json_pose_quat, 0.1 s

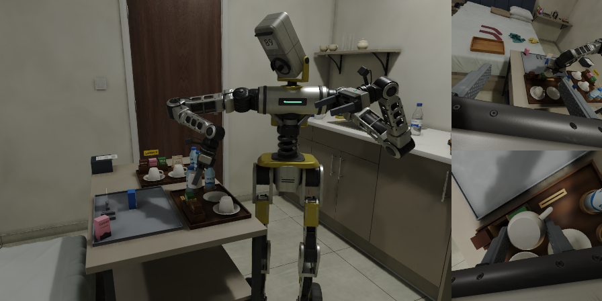R 314 -389 138, 9 -39 -91, -98 -20 -1, 56. L 426 84 446, 24 -93 -29, -96 -27 7, 110. Base. Camera 1488 -104 587, -96 -13 -26, -13 99 -1
{"right": {"position": [0.314, -0.389, 0.138], "rotation": [0.126, 0.756, -0.621, 0.164], "gripper": 0.056}, "left": {"position": [0.426, 0.084, 0.446], "rotation": [0.383, 0.654, -0.468, 0.455], "gripper": 0.110}, "base": [0.000, 0.000, 0.000]}

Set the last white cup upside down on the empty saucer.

{"right": {"position": [0.278, -0.350, 0.125], "rotation": [0.138, 0.712, -0.671, 0.151], "gripper": 0.050}}
